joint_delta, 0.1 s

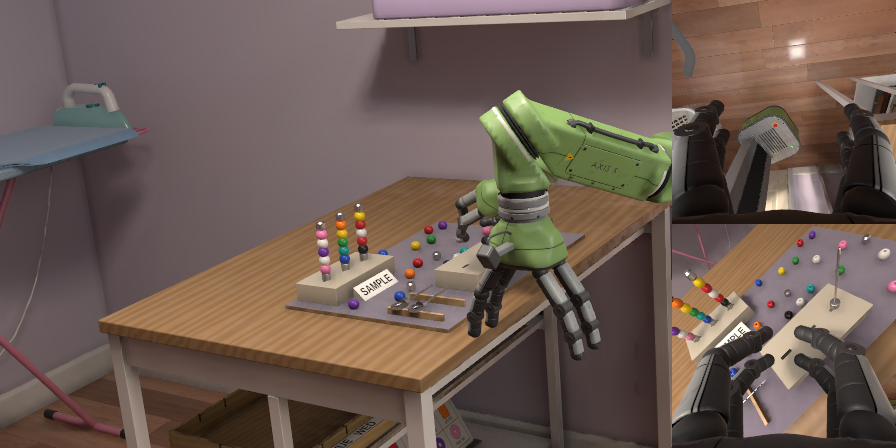R joints -28 -20 46 76 98 105 -26, 523 -178 111, 51 -58 -63, -86 -40 -32, 22, tips 18 -19 147, 18 19 146, -18 20 147, -18 -20 147. L joints 36 -17 75 56 117 152 -132, 409 435 157, 0 0 -100, 84 -54 0, 126, tips 18 74 147, 18 -74 147, -18 -74 147, -18 74 147. Torso joints 691. Base. Camera 350 1729 676, 21 -94 -27, -98 -19 -11

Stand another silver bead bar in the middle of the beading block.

R542640516394574663489499t500500500i500500500m500500500r500500500 L500499501500500501499500 B500500500
